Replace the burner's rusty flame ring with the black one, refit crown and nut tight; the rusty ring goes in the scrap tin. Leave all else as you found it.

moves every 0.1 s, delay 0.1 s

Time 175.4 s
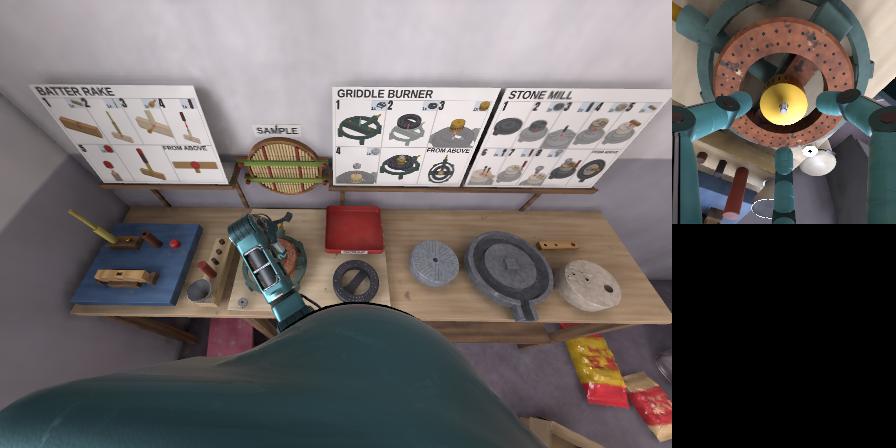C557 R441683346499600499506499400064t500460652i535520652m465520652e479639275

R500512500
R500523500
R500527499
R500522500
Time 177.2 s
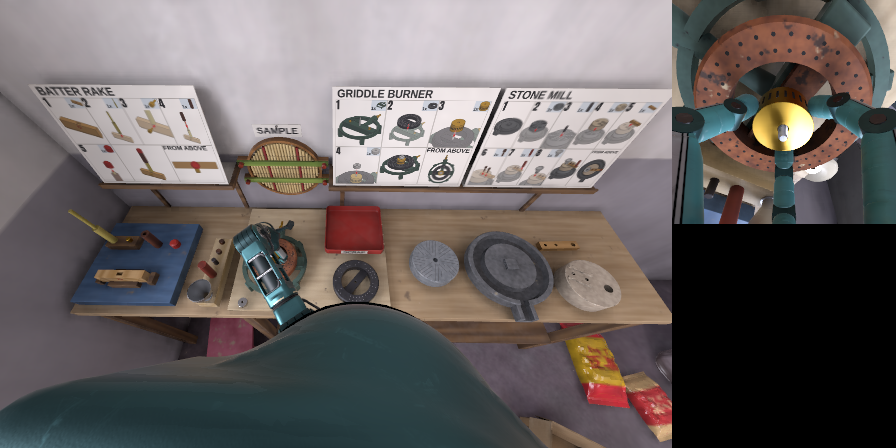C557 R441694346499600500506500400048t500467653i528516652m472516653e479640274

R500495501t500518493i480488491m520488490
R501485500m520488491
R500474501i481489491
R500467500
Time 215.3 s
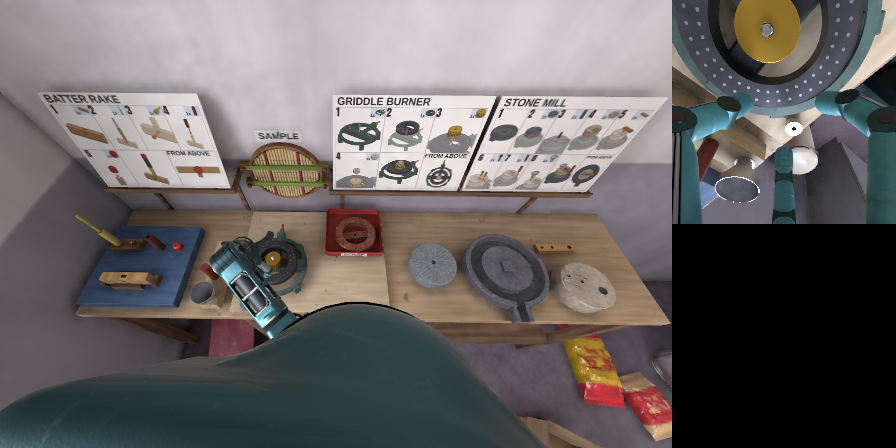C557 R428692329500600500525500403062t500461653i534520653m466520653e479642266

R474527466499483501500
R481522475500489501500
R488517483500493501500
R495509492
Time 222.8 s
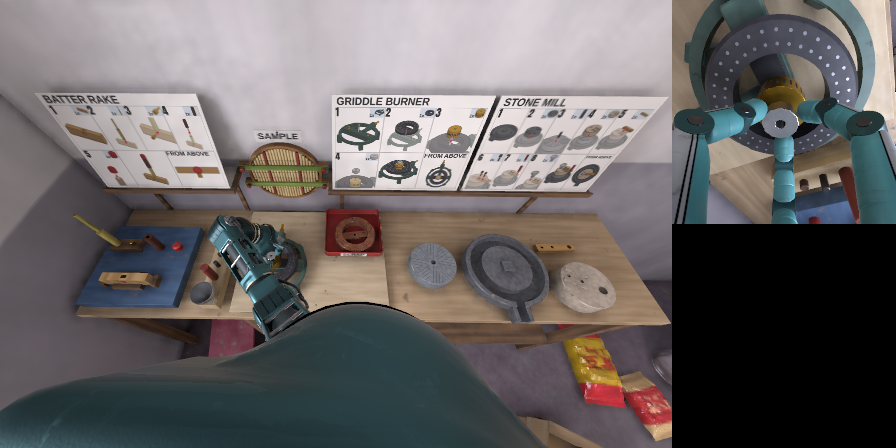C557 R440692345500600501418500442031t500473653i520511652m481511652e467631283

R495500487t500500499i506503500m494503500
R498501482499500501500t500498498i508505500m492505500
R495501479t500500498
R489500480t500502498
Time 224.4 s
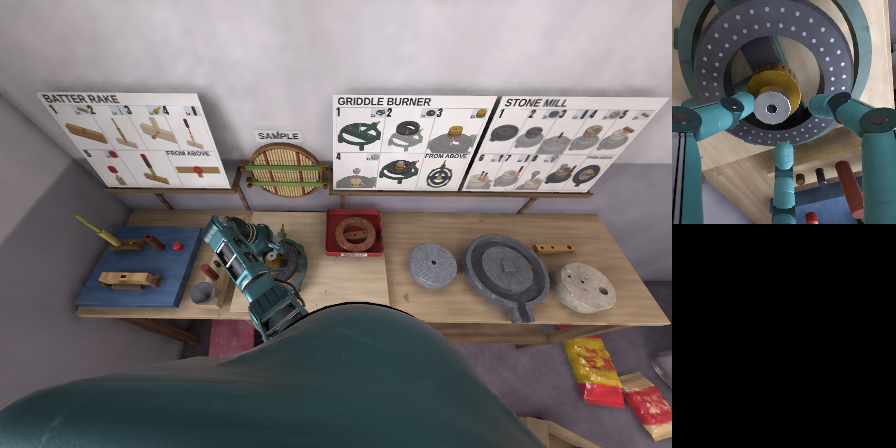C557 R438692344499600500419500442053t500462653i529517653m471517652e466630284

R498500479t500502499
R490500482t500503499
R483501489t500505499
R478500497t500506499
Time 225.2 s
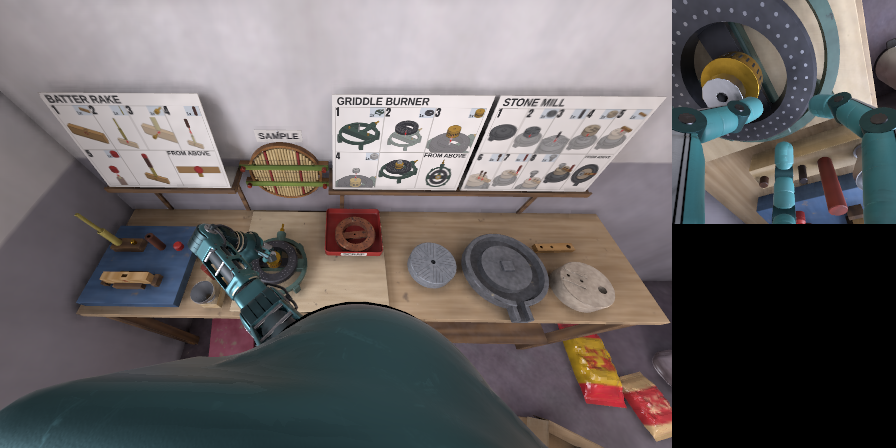C557 R429692340500600500418500443047t500470652i529517653m471517652e462630283

R514501517t500496501
R521500508t500494501
R523500499t500493502
R522501490t500492502
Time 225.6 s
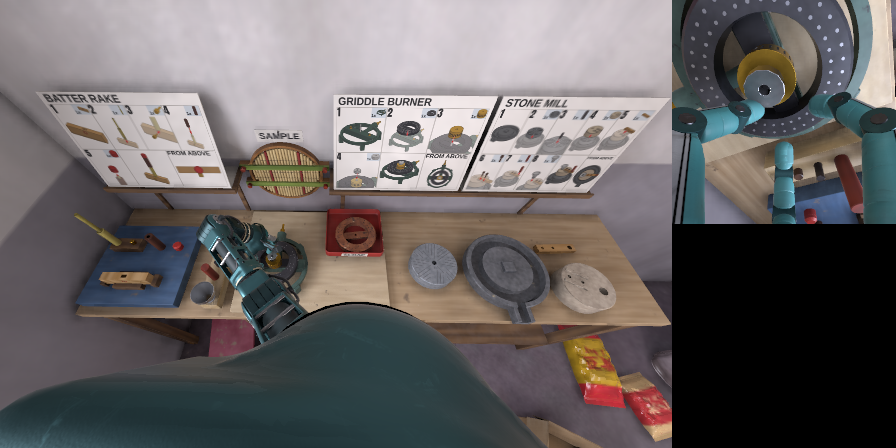C557 R434692346499600501419499442048t500470651i529517653m471517652e463627285

R518501481t500495501
R509501478
R498500480t500502500
R490501483t500503500
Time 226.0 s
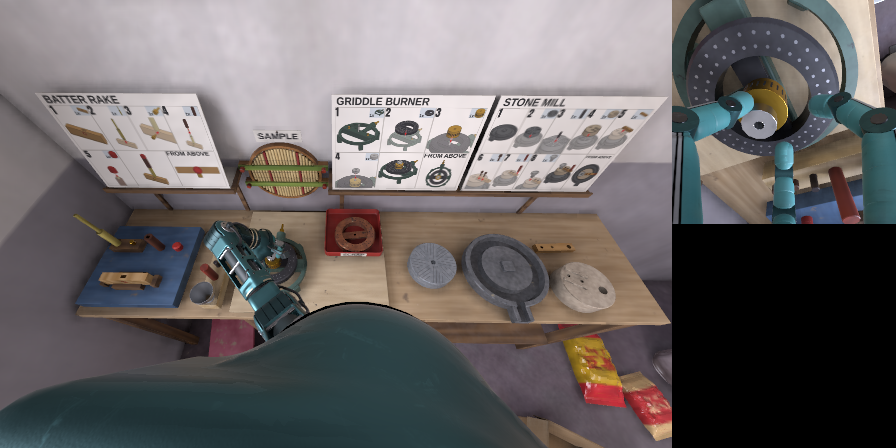C557 R438692340499600500419499442054t500461653i529517653m471517652e467633281

R483501490t500505499
R478500497t500506499
R477499508t500507499
R479499519t500506499
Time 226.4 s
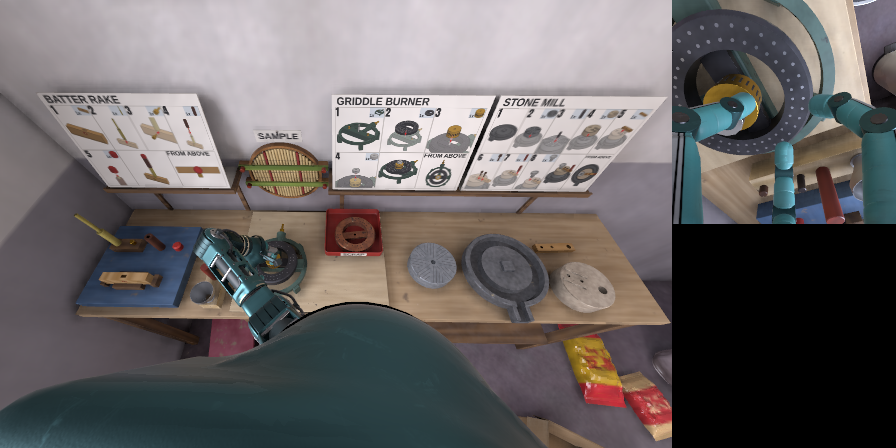C557 R433693336500600499418500443051t500465653i529517653m471517652e465633279

R491499526
R504501524t500498500
R515500517t500496501
R521500508t500494502
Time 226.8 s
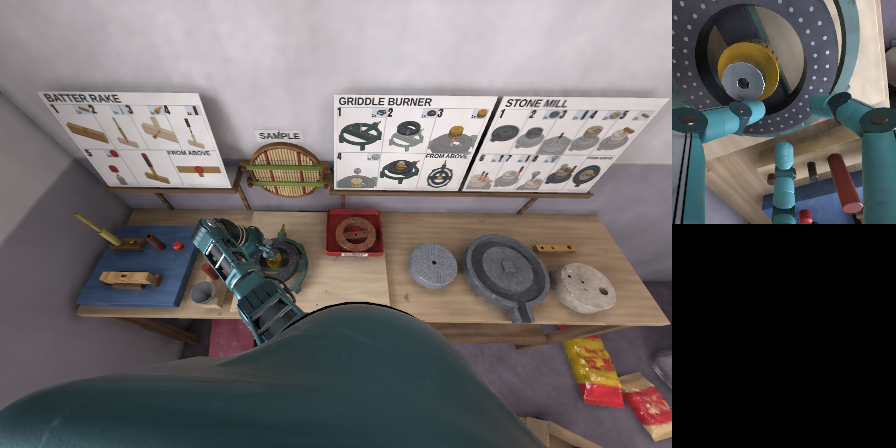C557 R431692344500600500418500442046t500472651i529517653m471517652e462627285

R523500499t500493502
R522501491t500492502
R516502488t500494501
Rt500499500
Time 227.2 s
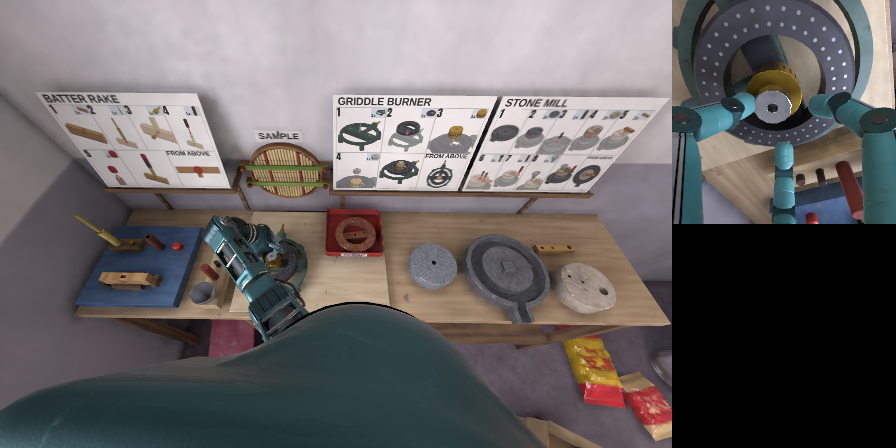C557 R438692344499600500419500442053t500463653i529517653m471517652e466630284

hold
Rt500502499
Rt500503499
R500500501t500504499
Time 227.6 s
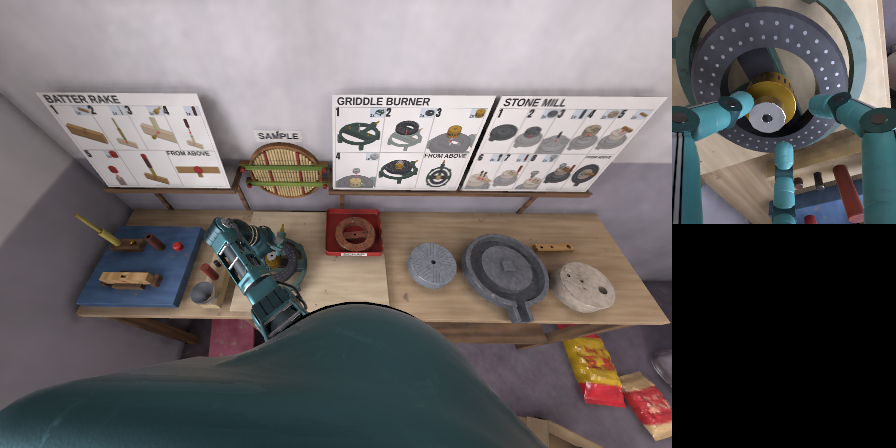C557 R438692344500600500418500442053t500461653i529517653m471517652e467631283

R501500496t500505499
R503500489t500505499
R500500482t500506499
R494500480t500507499
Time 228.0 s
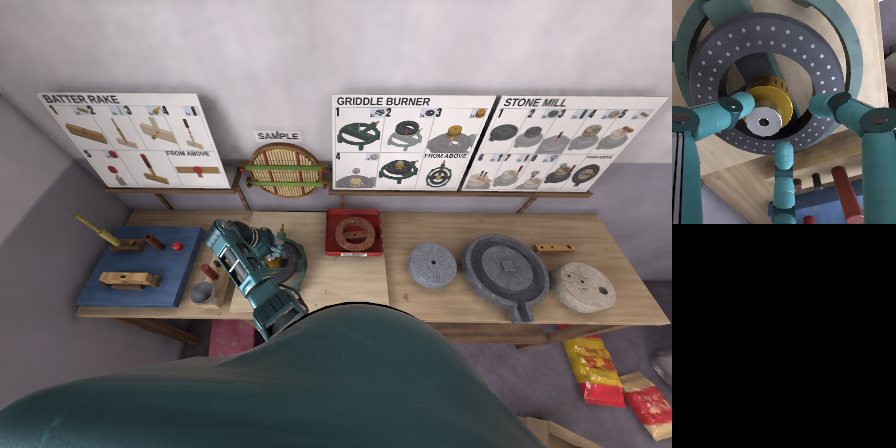C557 R439692341499600500418500442053t500462653i529517653m471517652e467632281

R486500484t500508499
R479500491t500508498
R476500502t500507498
R478500513
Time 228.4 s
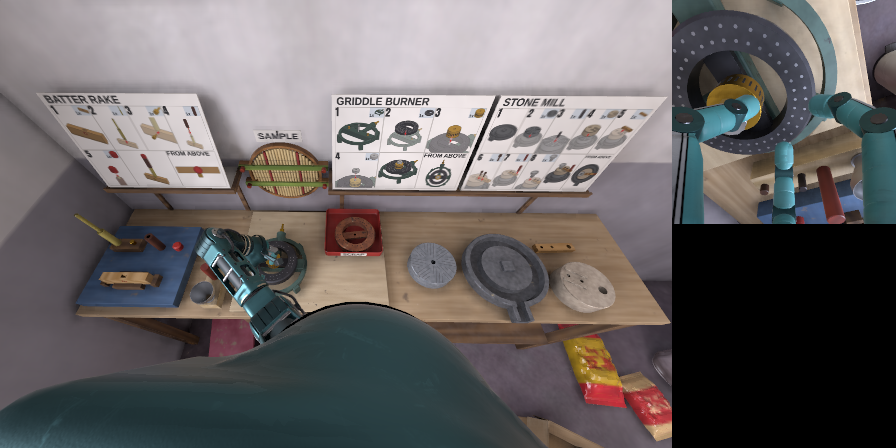C557 R433693336500600500418500443049t500468652i529517653m471517652e466633279

R488500520
R500500522t500498501
R511500519t500496501
R518500512t500494502
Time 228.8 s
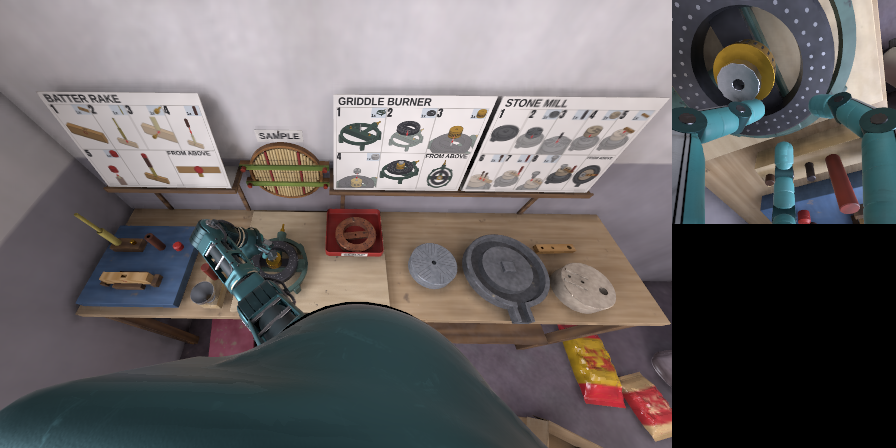C557 R430692343499600500418499442046t500472651i529517653m471517652e461627284

R522501503t500492502
R523501494t500492502
R520502486t500494502
R514502479
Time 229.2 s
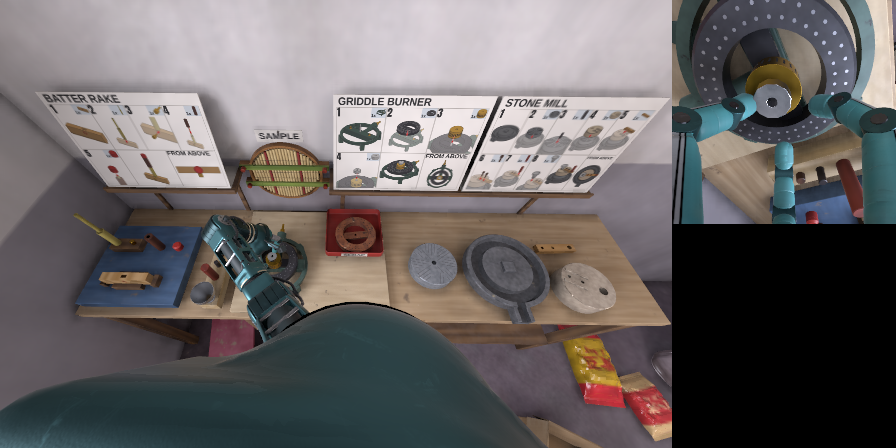C557 R437692345499600500419500442052t500463653i529517653m471517652e465629284

R503500478
R494500480t500503499
R486501486t500504499
R480501493t500506499
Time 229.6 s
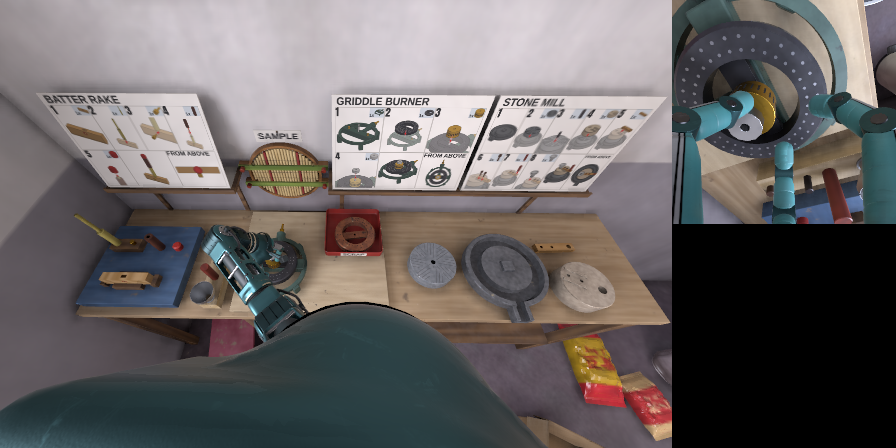C557 R437693338500600500418500442054t500461654i529517653m471517652e468634279

R478500502t500506499
R479499514
R486499523t500502499
R498501525
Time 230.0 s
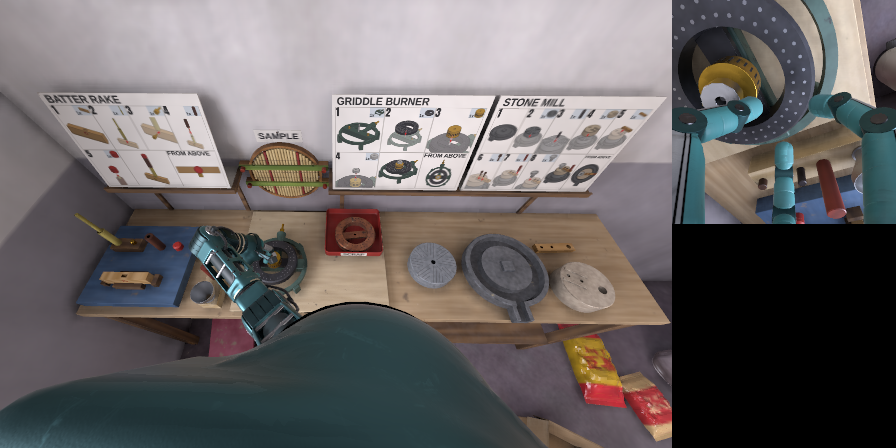C557 R430692339500600500418500443047t500470652i529517653m471517652e463630282

R510501521t500497500
R518500513t500495501
R522500503t500493502
R523501494t500492502
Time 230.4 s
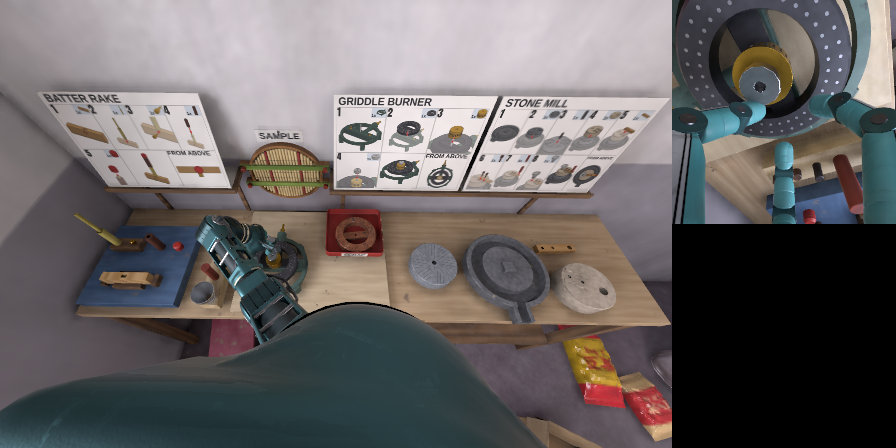C557 R433692346499600500419499442046t500472651i529517653m471517652e463627286

R522502486t500492502
R516502478t500497501
R505500478t500501500
R495500480t500503500
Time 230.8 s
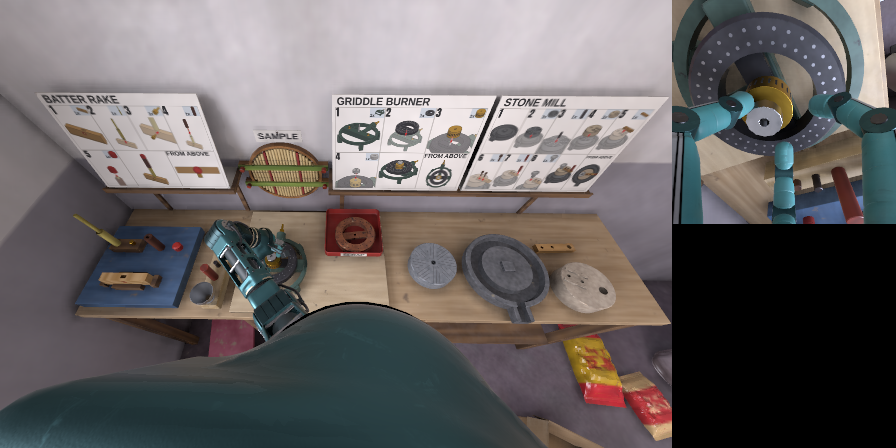C557 R438693341499600500419499442053t500462653i529517653m471517652e467632282

R486501486t500504499
R479501493t500505499
R478500502t500505499
R478499514t500505499
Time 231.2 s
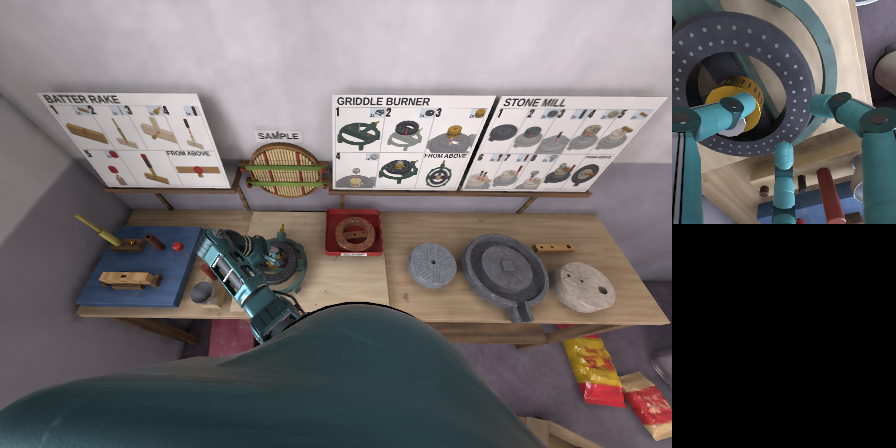C557 R434693336500600499418500443051t500465653i529517653m471517652e466633279

R486499523t500502500
R498500526
R510501521t500497501
R518500514
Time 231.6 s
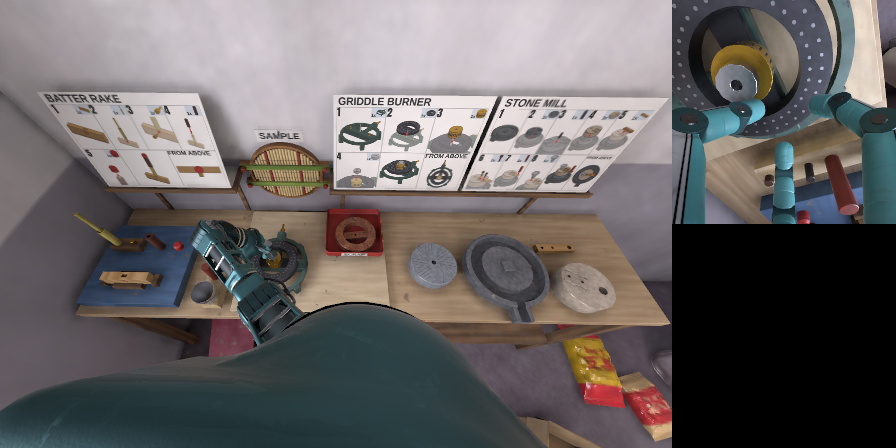C557 R430693343500600500418500442046t500472651i529517653m471517652e462627285

R523500504t500493502
R524501495t500492502
R520502489t500493501
R513502489t500497500
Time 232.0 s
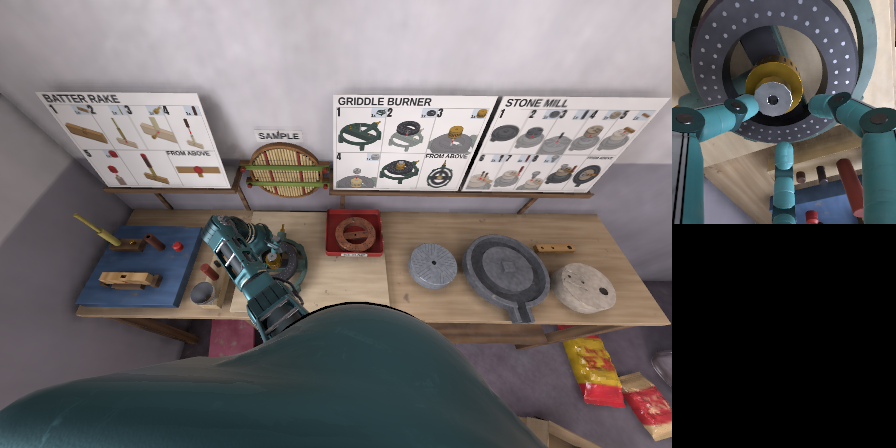C557 R437693345499600501419500442052t500464653i529517653m471517652e465629284

hold
Rt500502500
Rt500503499
Rt500504499
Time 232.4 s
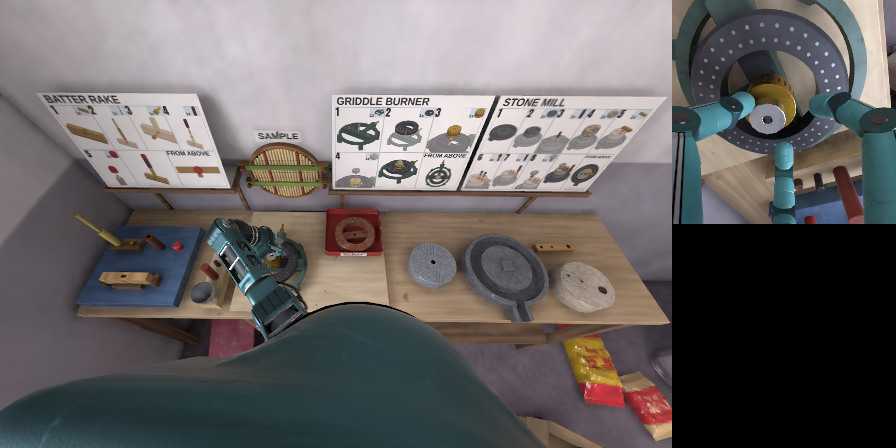C557 R438693344499600500418500442053t500462653i529517653m471517652e467631283

R500500501t500505499
R505500504t500505499
R510501507500496500500t500505499
R508502507500477500500
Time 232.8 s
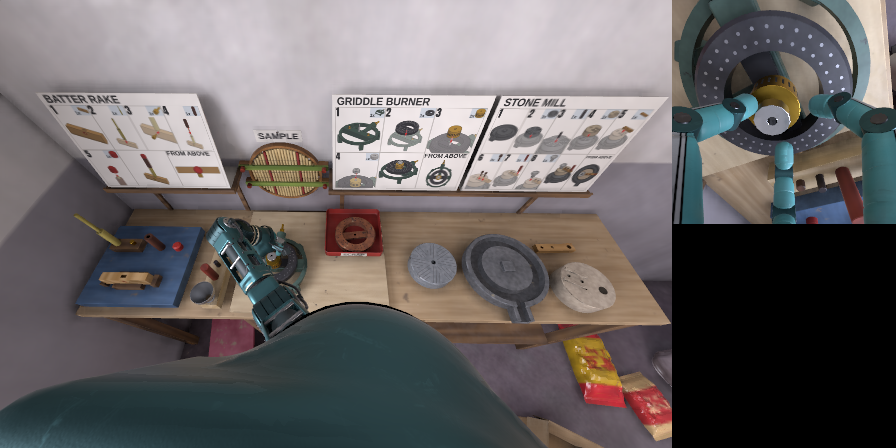C557 R439693345499600500419499442050t500466652i529517653m471517652e467631283

R504501503500455500500t500500501
R502500500500443500500t500499500
R502499499501441500500t500499500
R501500500501441501500
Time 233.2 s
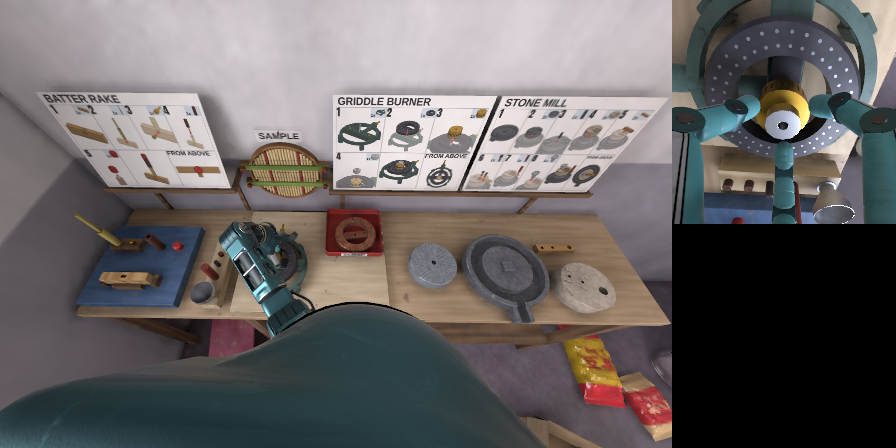C557 R441693346500600499467499406050t500467652i529517653m471517652e474636278

R500500500501444501500
R500500502501464501500
R500500501501485500500
hold
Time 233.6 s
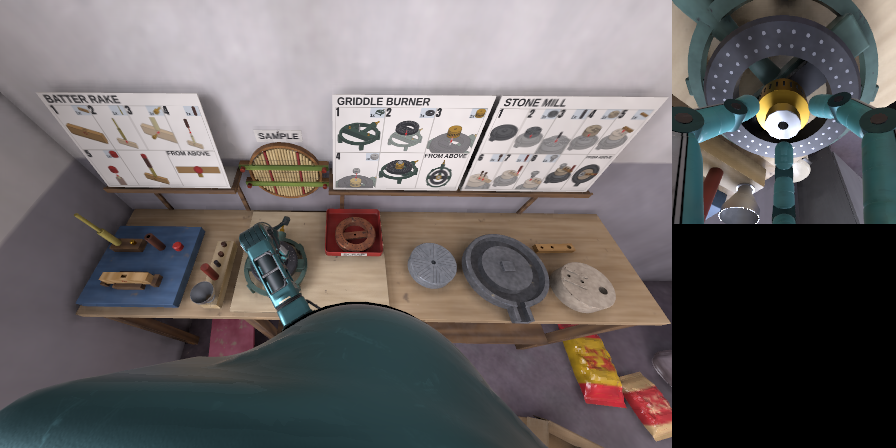C557 R441693346500600500529500404050t500467652i529517653m471517652e481640273

hold
hold
hold
R501500500
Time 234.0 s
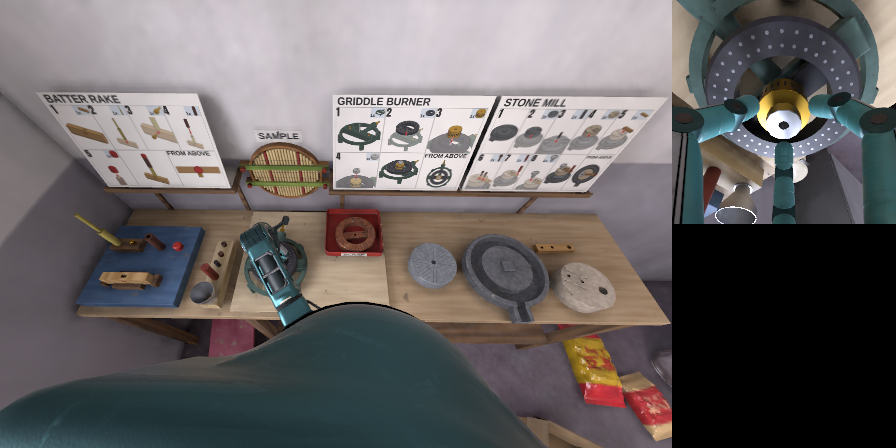C557 R441693346500600500530500405050t500467652i529517653m471517652e481640273

R501501499
hold
hold
hold
Rt500505500i495497500m504497500
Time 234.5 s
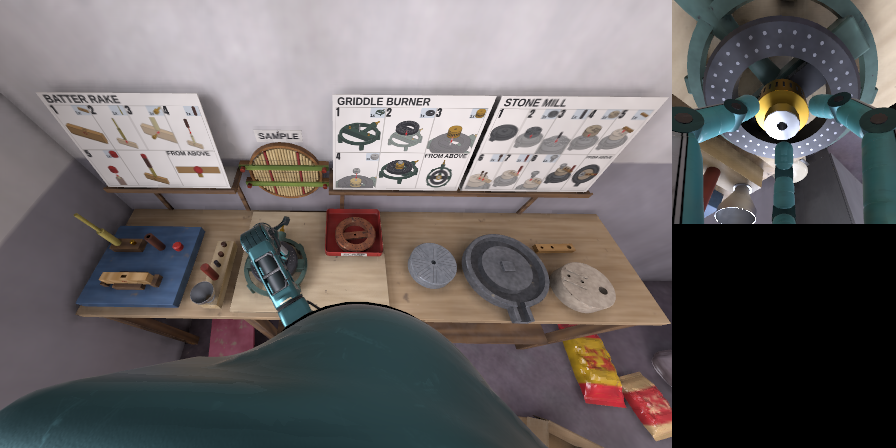C557 R441693346500600500530500405050t500467652i529517653m471517652e481641273

hold
Rt500505500i495497500m504497500
Rt500505500i495497500m504497500
Rt500504500i495497500m504497500
